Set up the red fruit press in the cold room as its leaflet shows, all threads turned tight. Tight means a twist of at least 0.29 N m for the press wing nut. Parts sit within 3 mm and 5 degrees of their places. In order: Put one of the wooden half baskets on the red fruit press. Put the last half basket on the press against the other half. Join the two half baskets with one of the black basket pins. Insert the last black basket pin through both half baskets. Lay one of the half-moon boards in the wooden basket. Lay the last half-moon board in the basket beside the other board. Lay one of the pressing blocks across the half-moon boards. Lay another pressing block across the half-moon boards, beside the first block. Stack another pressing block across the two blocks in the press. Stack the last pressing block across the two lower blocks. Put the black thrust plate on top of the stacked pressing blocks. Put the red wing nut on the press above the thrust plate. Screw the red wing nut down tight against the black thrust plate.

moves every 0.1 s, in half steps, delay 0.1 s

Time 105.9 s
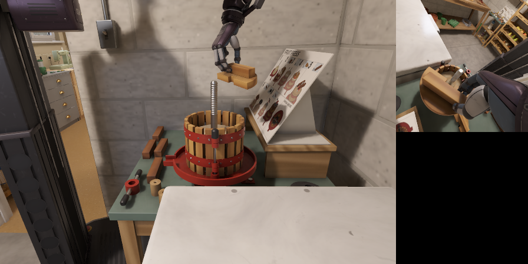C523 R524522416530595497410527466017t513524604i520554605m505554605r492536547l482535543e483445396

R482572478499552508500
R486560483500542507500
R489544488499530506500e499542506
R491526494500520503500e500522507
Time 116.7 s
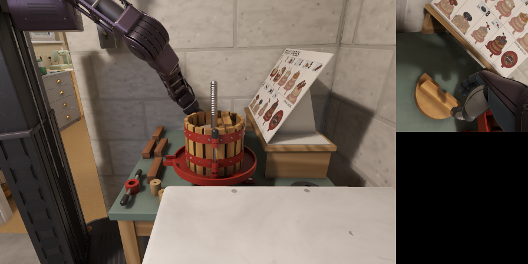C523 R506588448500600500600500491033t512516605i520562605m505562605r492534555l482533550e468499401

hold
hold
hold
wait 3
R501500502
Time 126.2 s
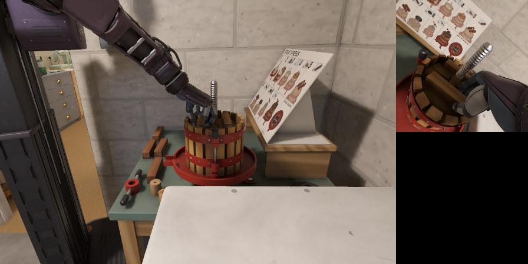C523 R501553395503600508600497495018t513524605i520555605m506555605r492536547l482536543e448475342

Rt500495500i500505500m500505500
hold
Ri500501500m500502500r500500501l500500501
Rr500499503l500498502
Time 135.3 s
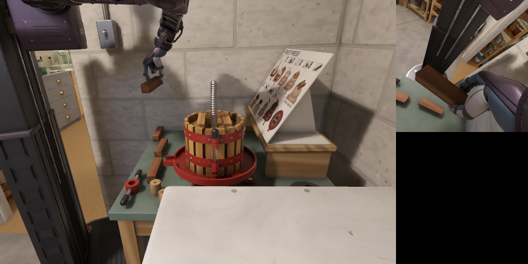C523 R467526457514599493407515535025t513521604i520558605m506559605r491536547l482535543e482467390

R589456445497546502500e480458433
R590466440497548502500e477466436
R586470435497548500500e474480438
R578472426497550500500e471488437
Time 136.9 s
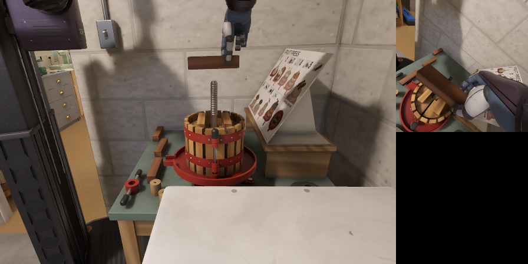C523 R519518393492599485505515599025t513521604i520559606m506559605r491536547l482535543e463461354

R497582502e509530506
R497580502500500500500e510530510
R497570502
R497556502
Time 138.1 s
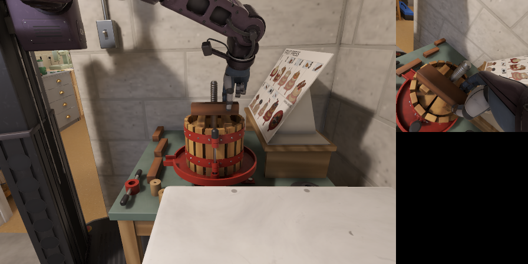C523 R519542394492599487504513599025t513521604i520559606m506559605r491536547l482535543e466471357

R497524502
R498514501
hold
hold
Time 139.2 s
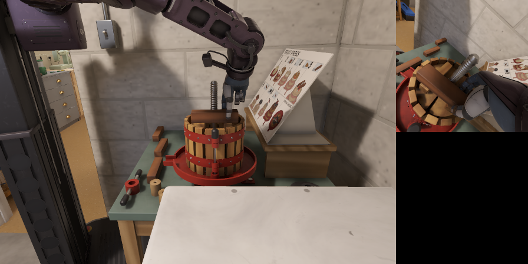C523 R519546394492599488503512599029t513519605i520560606m505560606r491536547l482535543e467473358

Ri500504500r500500503l501497503
Rt500498500i500501500m500501500r500499504l500499503
Rr500498506l500499505
Rl500500504
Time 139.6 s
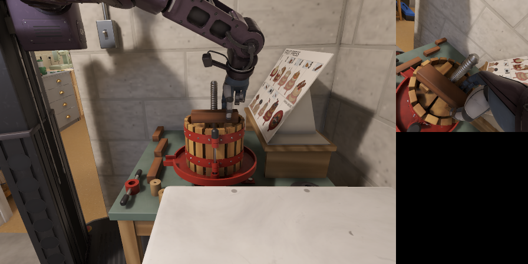C523 R519546394492599488503512599036t513515605i520564606m505564606r491535551l482534546e467473358

Rt499501500r500500502
Rr500500502l501499502
hold
hold
R497480502t500496500i500503500m500503500r500499501
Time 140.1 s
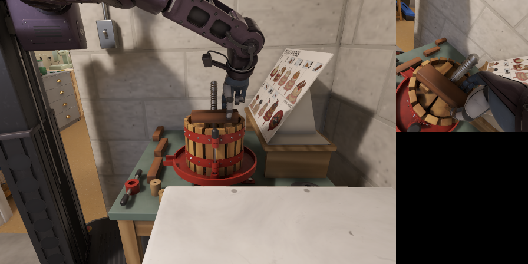C523 R519546394492599488503512599035t512516605i520564606m505563606r492534555l482532550e467473358

R496462505
R496456525500492500500
R493462549502480499500
R489482581503468500500e527494535
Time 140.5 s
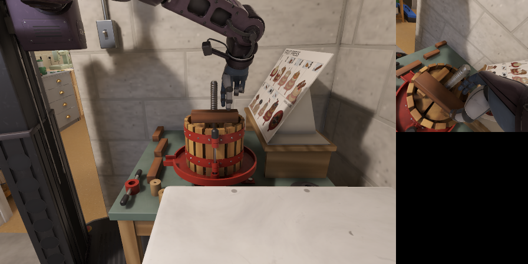C523 R518538399494599488497512599042t512512605i520566606m505566606r492534556l482532550e467470358

R482506603503460500500e537500552
R477518614504454499500e543510565
R472520613504452499500e537516567
R465518607504452499500e533520567
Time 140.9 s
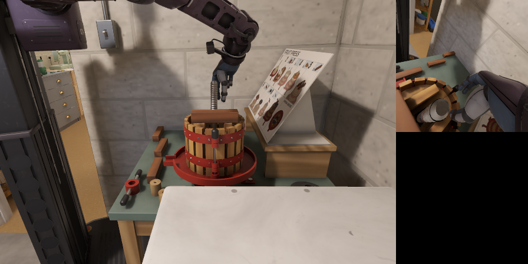C523 R514541421497599489465509593042t512512605i520566606m505566606r492533556l482532550e475472371

R457518606507452500500e528516568
R449520604507450500500
R441520597506450501500
R430520588506448501500
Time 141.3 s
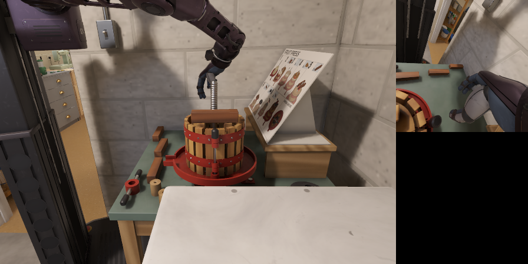C523 R503546446500600494430505571042t512512605i520566606m505566606r492533556l482532550e481476386

R419520579506448501500e511514558
R411520568504450502500
R402520559504452502500
R397528548504456502500
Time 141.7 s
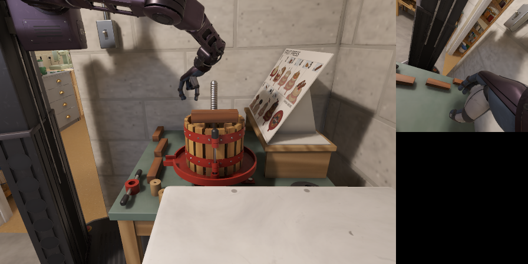C523 R483550460501600497409502541042t512512605i520566606m505566606r492533556l482532550e483479398

R400538538504460502500e499524544
R410558531504464502500e496534549
R423576527503468500500
R443584520501478502500
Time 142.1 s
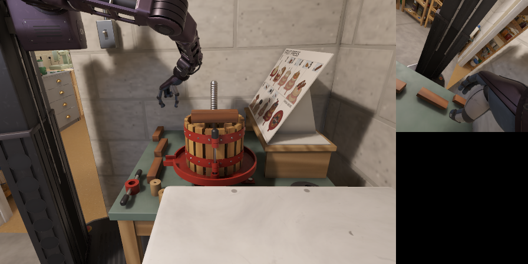C523 R466564466500600499401501517042t512512605i520566606m505566606r492533556l482532550e481487408

R462588515501484502500
R474588508501490502500
R480588507502494499500e472554534
R488584504502496499500e471550532
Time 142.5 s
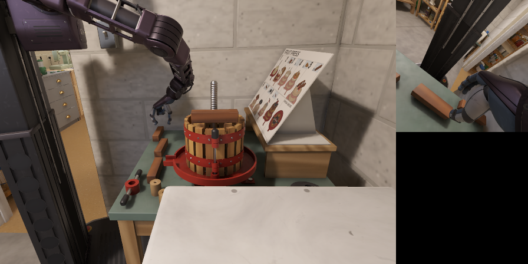C523 R461581468499600500401499510042t512512605i520566606m505566606r492533556l482532550e476500415

R492576503
R496546501
R498516501
hold
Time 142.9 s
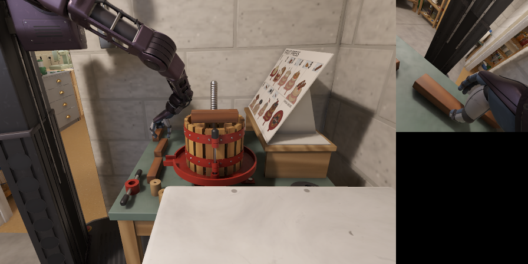C523 R460592468499600500400499509042t512512605i520566606m505566606r492533556l482532550e471507419

hold
hold
R500518500
R500536500499500498500
R500540500
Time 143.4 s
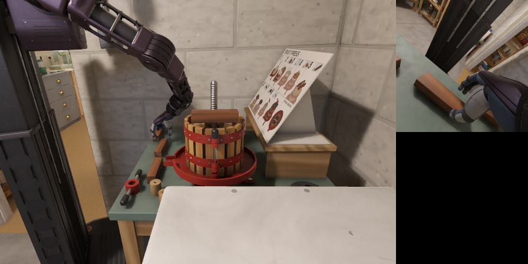C523 R460595468500600500400500509042t512512605i520566606m505566606r492533556l482532550e469509421

R498536501
R498522501
hold
R500500500
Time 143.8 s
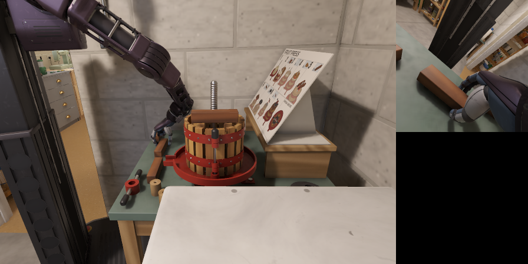C523 R460600468500600500400500509042t512512605i520566606m505566606r492533556l482532550e466513423

hold
Rt500506500i500495500m500494500
hold
Rt500506500i500494500m500494500
Rt500505500i500494500m500494500
Rt500504500i500494500m500494500
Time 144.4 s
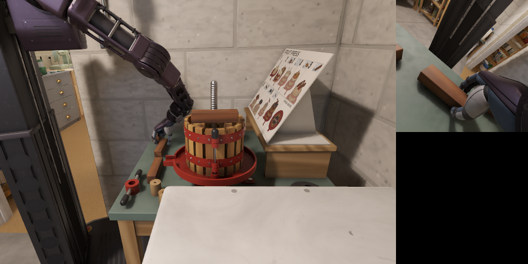C523 R460600468500600500400500509029t512518605i520560606m505560606r492533556l482532550e466513423

Rt500504500i500494500m500494500
Rt500505499i500497499m500497499
Rt501517496i499493498m500494497r500500498l500501499
Rt503526491i498489496m499489495l500500498
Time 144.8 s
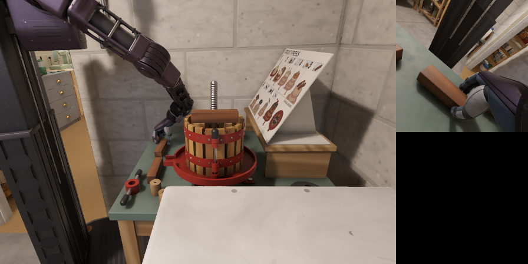C523 R460600468500600500400500509027t512518605i520557606m505557606r492533556l482532550e466513423

Rt503528490i498487496m499488494r500500497l501500498
R498496501t503528490i498485495m499486494l501500498
R498486501r500500498l501500498
R498474501r500500498l500500498
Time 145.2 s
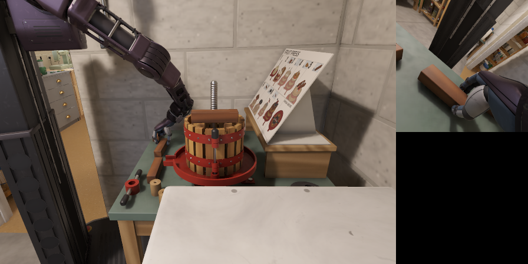C523 R460600468500600500400500509024t512520604i519557605m505557605r492533553l483533547e467512423

R498470501r500500498l500500498
R498472501e517478493
R498484501r500500498l500501498
hold
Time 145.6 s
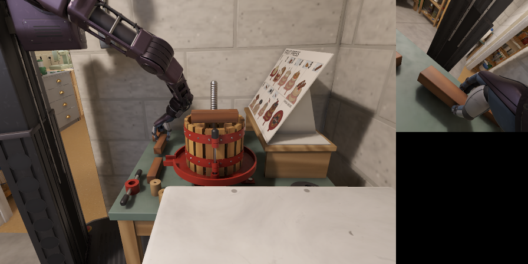C523 R461594468500600500400500509024t512520604i519557605m505557605r492533550l482533545e470508420

hold
Rr500501498l500501499
R498492501
R500462500
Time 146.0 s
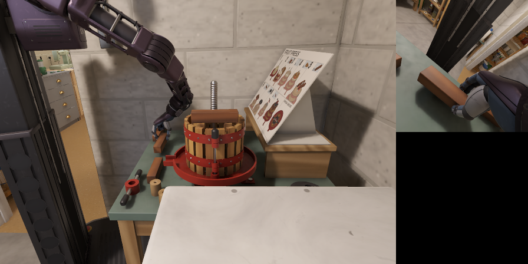C523 R460594468500600500400500509024t512520604i519557605m505557605r492534548l482534544e470508420

R504428499500502500500
R513404494498508501500e541436461
R522398490498514501500e539430455
R535400483500520500500t502527490r500501499l500501499e531434444
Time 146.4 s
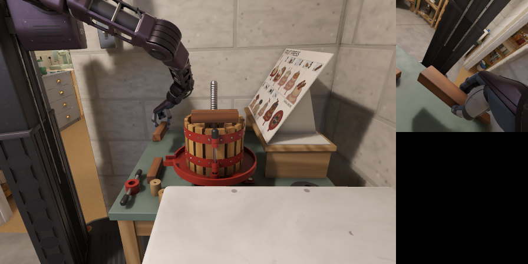C523 R463575467500600500401500515024t512520604i519557605m505557605r492534548l482534543e478496412

R550408477500528500500e524440440
R566424469498538501500
R578438462498546501500
R581448455498550501500
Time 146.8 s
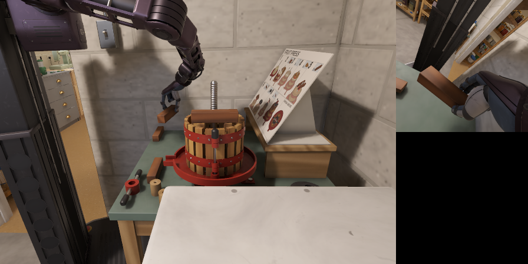C523 R477559460500600499409500540024t512520604i519557605m505557605r492535547l482535543e482485398

R579452449500550500500
R575454443500550500500e492468432
R572454440500552500500e489468435
R566454434497554500500e482470432
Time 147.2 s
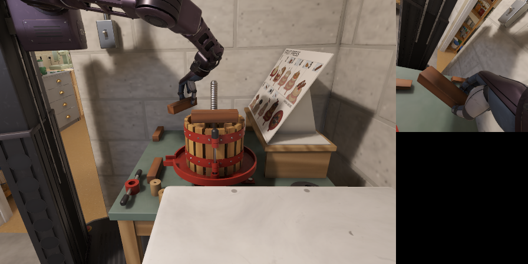C523 R496547446499600500434500575024t512520604i519557605m505557605r492535547l482535543e480478383

R561454430497552500500e476472431
R558454425500552500500e476470434
R555454422500552500500
R550452418500552500500
